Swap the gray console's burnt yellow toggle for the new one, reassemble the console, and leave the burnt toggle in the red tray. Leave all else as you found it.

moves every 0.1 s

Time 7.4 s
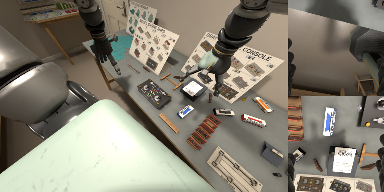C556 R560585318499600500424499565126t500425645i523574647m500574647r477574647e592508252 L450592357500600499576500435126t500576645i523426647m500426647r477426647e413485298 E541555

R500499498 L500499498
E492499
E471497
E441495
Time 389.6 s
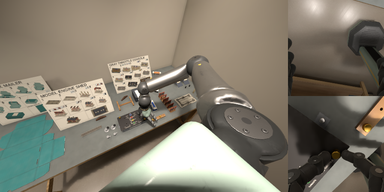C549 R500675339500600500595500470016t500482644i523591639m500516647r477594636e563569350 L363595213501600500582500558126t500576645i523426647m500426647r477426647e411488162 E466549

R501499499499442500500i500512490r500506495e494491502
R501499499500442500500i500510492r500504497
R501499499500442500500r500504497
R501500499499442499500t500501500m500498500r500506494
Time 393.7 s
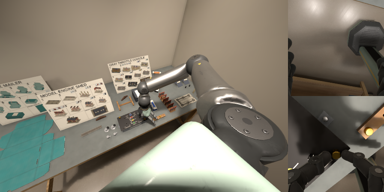C549 R500675339500600500598499481015t500483644i523592638m500516647r477589639e562568351 L363595213501600500582500558126t500576645i523426647m500426647r477426647e411488162 E466549

R501500499500442500500i500510492r500510492
R501499499500441500500i500508493r500509493e496491502
R502499499499442500500t500502500i500505495m500498500r500508494
R502499499499442499500t500505500m500494500
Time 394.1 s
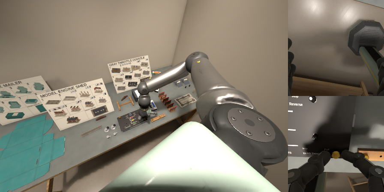C549 R500675339500600500577500564016t500482645i523600631m500516647r477601630e561565351 L363595213501600500582500558126t500576645i523426647m500426647r477426647e411488162 E466549

R502500499500446499500t500505500
R501499500500466500500t500505500m500494500
R501499499500492500500t500502499m500496498
R501500499500523501500t500505498i500503498m500492496r500498502
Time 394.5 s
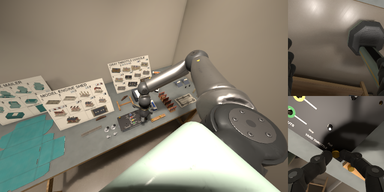C549 R500675339501600500537499593010t500485646i523598633m500513648r477603629e560563352 L363595213501600500582500558126t500576645i523426647m500426647r477426647e411488162 E466549

R500500499500547501500t500508496i500499501m500487494r500495505e500505499
R500500500500556500500t500508496i500496503m500486493r500492507
R500500500501558500500t500509496i500493506m500486494r500493506
R500499500501558501500t500508497i500493505m500486494r500494505
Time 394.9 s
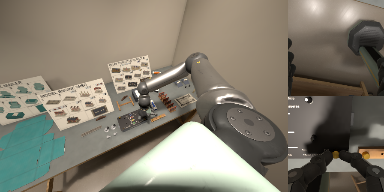C549 R500676339501600500592499540008t500486644i523596635m500512646r477597634e561566351 L363595213501600500582500558126t500576645i523426647m500426647r477426647e411488162 E466549

R500499500501558501500i500493505r500493505e503505499
R500500500501558501500i500494504
R500499500501558500500i500494504r500496503
R501499501501558500500r500497502
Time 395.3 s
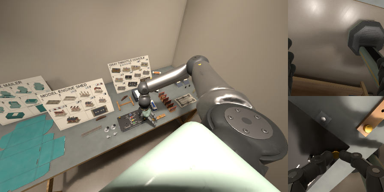C549 R500675339500600500589500454008t500487644i523588640m500512646r477590639e563569351 L363595213501600500582500558126t500576645i523426647m500426647r477426647e411488162 E466549

R501500501501558500500e502506499
R501500500501559501500
R501500500501558501500e502504499
R502500500500559500500
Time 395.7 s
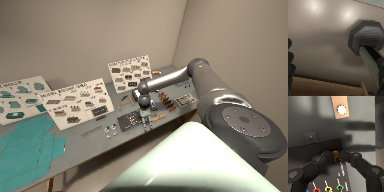C549 R500675339500600500531500405007t500487644i523586642m500512646r477588641e564571350 L363595213501600500582500558126t500576645i523426647m500426647r477426647e411488162 E466549

R502501500500558500500t500503499i500501499m500491497r500501499
R502502500501559500500i500503498r500502498
R502502500501555500500e502504499
R503502500500533500500
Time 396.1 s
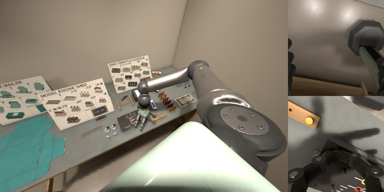C549 R500675340500600500446500416003t500489644i523587641m500509645r477588640e565574349 L363595213501600500582500558126t500576645i523426647m500426647r477426647e411488162 E466549

R503503500500511500500i500502499m500494498r500499500
R503503500500502500500i500502499
Ri500502498
Ri500502499m500496499
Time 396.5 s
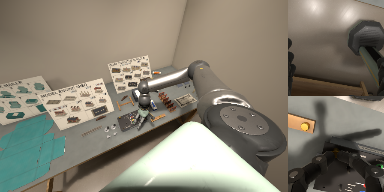C549 R500675339500600500431500428002t500489644i523590639m500509645r477588640e566574349 L363595213501600500582500558126t500576645i523426647m500426647r477426647e411488162 E466549

Rt500501500i500500499m500499500r500501500
Rt500499500i500499501m500501500
hold
R502503500t500498500m500501500
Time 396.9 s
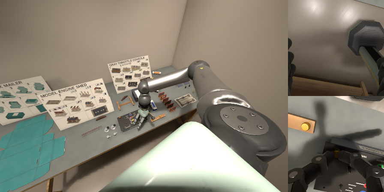C549 R500675340500600500431500428004t500489643i523590639m500510645r477589640e566574349 L363595213501600500582500558126t500576645i523426647m500426647r477426647e411488162 E466549

Rm500501500
Rt500495500m500503500
Rt500491501i500504497m500508501r500504497
Rt500489501i500509493m500510502r500509494
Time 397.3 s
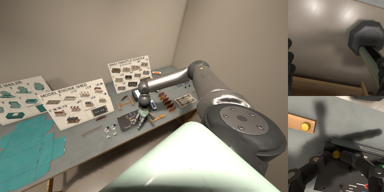C549 R500675340500600500431500428011t500485644i523590640m500513645r477589639e566574349 L363595213501600500582500558126t500576645i523426647m500426647r477426647e411488162 E466549

Rt500493501i500509493m500510502r500511492
Ri500507494m500505501r500509493
Ri500506495m500501500r500505495
R501499499i500505496m500499500r500504496
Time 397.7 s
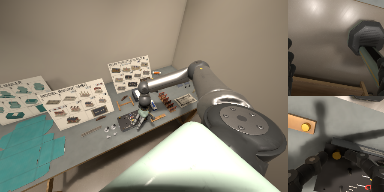C549 R500676339500600500431500428025t500478644i523600632m500521647r477598633e566574349 L363595213501600500582500558126t500576645i523426647m500426647r477426647e411488162 E466549

hold
Rm500499500r500504496
R501498500500499500500
R504490500500494500500
R507482500500487500500
